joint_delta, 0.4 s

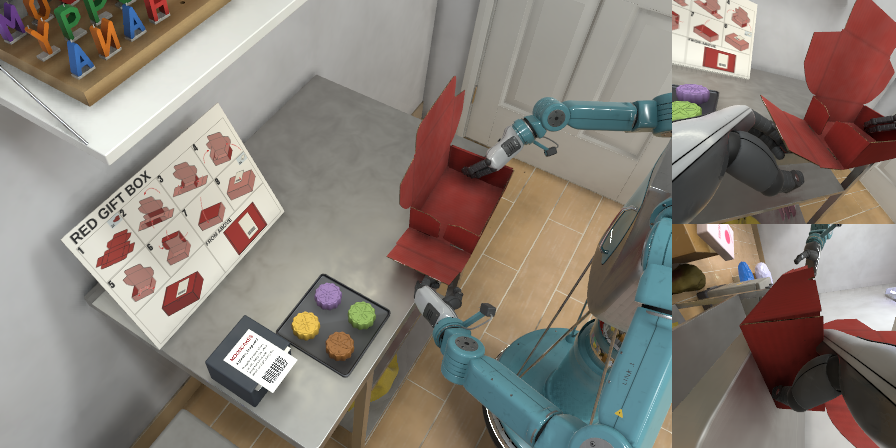R joints 17 32 -33 104 59 -39 -77, 482 -110 19, 63 13 -76, 1 98 18, 1, tips 11 40 123, 21 55 124, 4 57 125. L joints -14 52 -11 106 113 -27 -9, 376 231 36, 1 -86 -52, -100 -2 2, 28, tips 15 -25 124, 21 -68 125, 4 -69 125. Torso joints 319. Base. Camera 205 906 1116, 33 -50 -80, -83 -55 0

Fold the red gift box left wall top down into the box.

R493499497493499517483499t504514495i500493497m500493497 L562436558486487352200501t500500500i500500501m500500500 B500500500
